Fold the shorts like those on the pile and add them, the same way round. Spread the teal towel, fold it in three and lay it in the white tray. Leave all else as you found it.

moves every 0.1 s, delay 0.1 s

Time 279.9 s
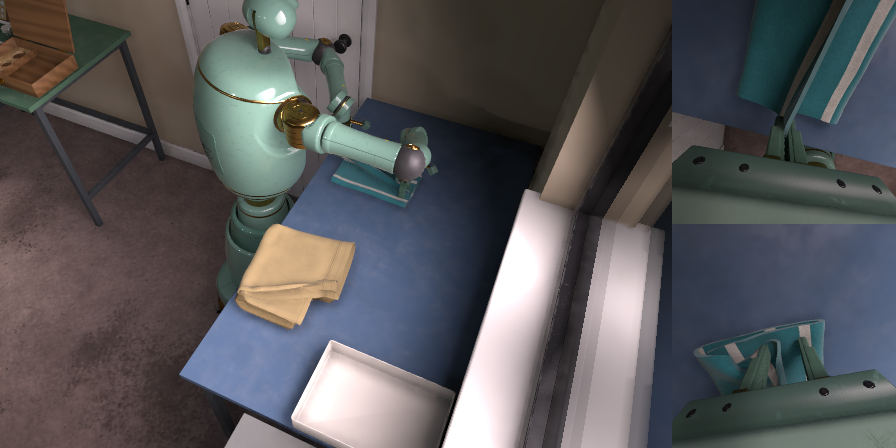C551 R555833553495599490458489410039e544743497 L501823591500600500465500406003e484766661

L501498502
L500499501
hold
hold
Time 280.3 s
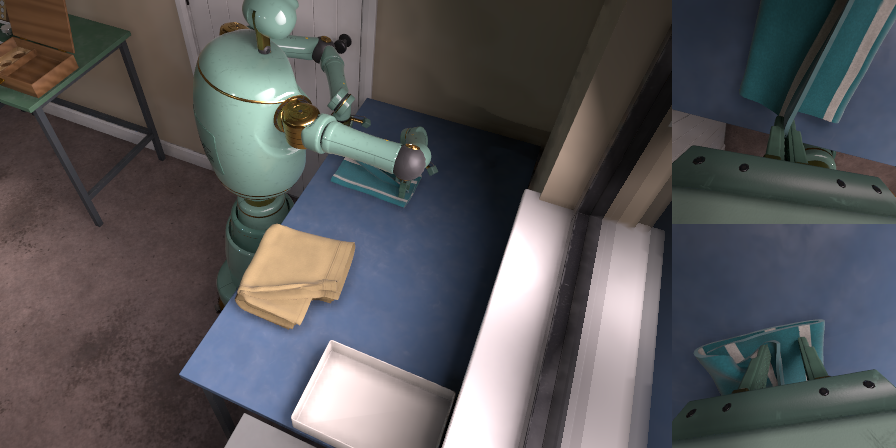C551 R554833553495599490458489410039e544743497 L501822592500600500465500406003e484765662

hold
R500501501500501500494
R501501502499501500488
R501501502
R501501502499501500495
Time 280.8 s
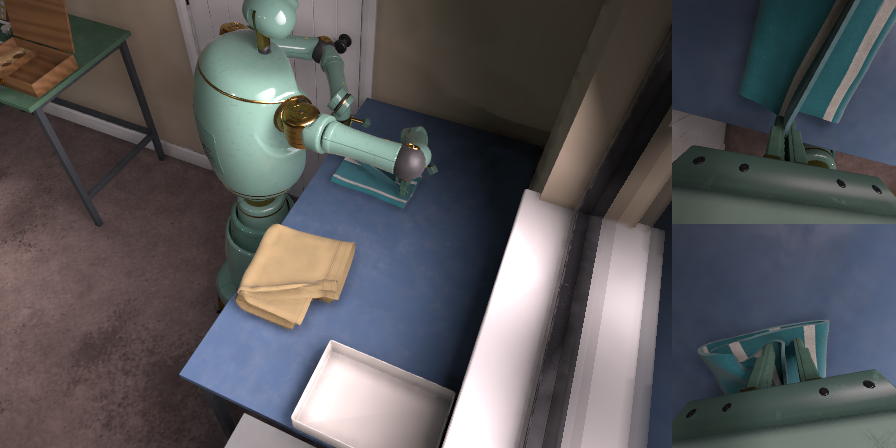C551 R555833553495599490457488410027e544743497 L501822592500600500465500406003e484765662

R501500503
R501500503500500500494
R502500503
R502500503500500500492
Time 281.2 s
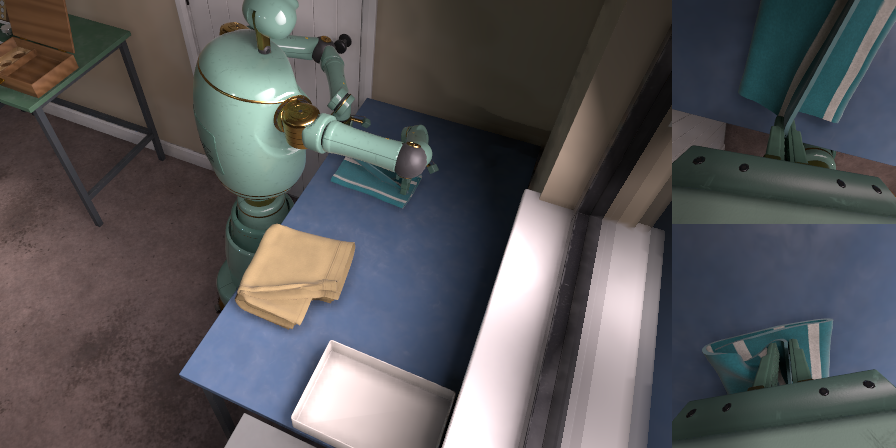C551 R555833554495599489457488411016e545743499 L501822592500600500465500406003e484765662

R501499502
R501499502
R501500502500500499495
R501500502
